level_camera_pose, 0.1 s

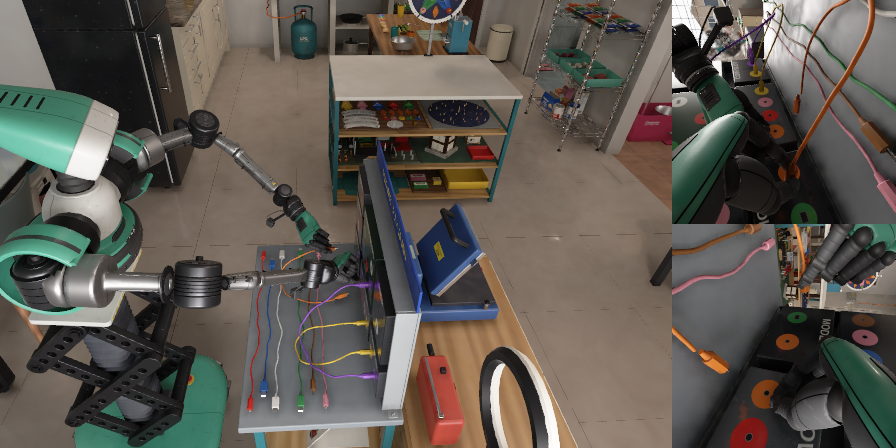R 81 977 958, 75 65 7, -8 -1 100, 0, tips 17 42 124, 17 52 125, 6 43 73, -10 40 65, -21 39 59. L -8 974 1095, 77 64 5, -7 1 100, 2, tips 15 -34 124, 16 -58 126, 7 -45 63, -10 -43 56, -22 -42 51. Base. Camera 1840, 1 62 78, 100 -2 0
R520744490575565507492499600000t500500500i500500500m500500500r500500500l500500500 L498744524577564505493501600002t500500500i500500500m500500500r500500500l500500500 B500500500

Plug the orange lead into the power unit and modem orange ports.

R517743490576565506493499600000t498492501i499508501l500500501 L498743524577564505493501600000t501491497i502510497r500501499
